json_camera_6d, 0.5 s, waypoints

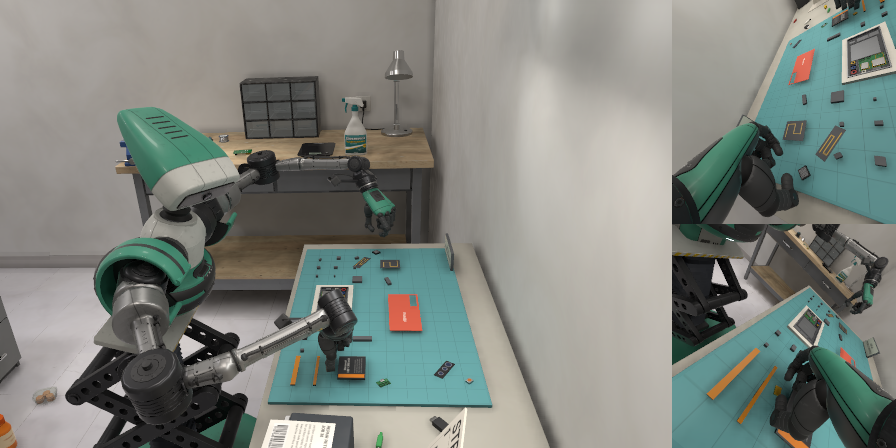R -14 295 1139, 4 91 41, -10 -40 91, 12, tips 18 28 106, 18 66 107, 6 44 74, -10 40 66, -22 39 59. L 125 33 1609, 4 91 40, -57 -31 76, 16, tips 17 -25 107, 17 -69 107, 6 -44 74, -10 -40 66, -21 -39 60. Base. Camera 752, -4 -91 -40
{"right": {"position": [-0.014, 0.295, 1.139], "rotation": [-0.994, 0.081, -0.072, -0.099, -0.404, 0.909], "gripper": 0.012, "thumb": [0.018, 0.028, 0.106], "index": [0.018, 0.066, 0.107], "middle": [0.006, 0.044, 0.074], "ring": [-0.010, 0.040, 0.066], "little": [-0.022, 0.039, 0.059]}, "left": {"position": [0.125, 0.033, 1.609], "rotation": [-0.821, 0.259, -0.510, -0.570, -0.310, 0.761], "gripper": 0.016, "thumb": [0.017, -0.025, 0.107], "index": [0.017, -0.069, 0.107], "middle": [0.006, -0.044, 0.074], "ring": [-0.010, -0.040, 0.066], "little": [-0.021, -0.039, 0.060]}, "base": [0.000, 0.000, 0.000]}

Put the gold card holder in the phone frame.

{"right": {"position": [-0.012, 0.315, 1.149], "rotation": [-0.994, 0.078, -0.075, -0.100, -0.397, 0.913], "gripper": 0.012, "thumb": [0.018, 0.028, 0.106], "index": [0.018, 0.065, 0.107], "middle": [0.006, 0.044, 0.074], "ring": [-0.010, 0.040, 0.066], "little": [-0.021, 0.039, 0.059]}, "left": {"position": [0.125, 0.034, 1.610], "rotation": [-0.821, 0.259, -0.508, -0.569, -0.311, 0.761], "gripper": 0.016, "thumb": [0.017, -0.025, 0.107], "index": [0.017, -0.068, 0.108], "middle": [0.006, -0.044, 0.074], "ring": [-0.010, -0.040, 0.066], "little": [-0.021, -0.039, 0.060]}, "base": [0.000, 0.000, 0.000]}
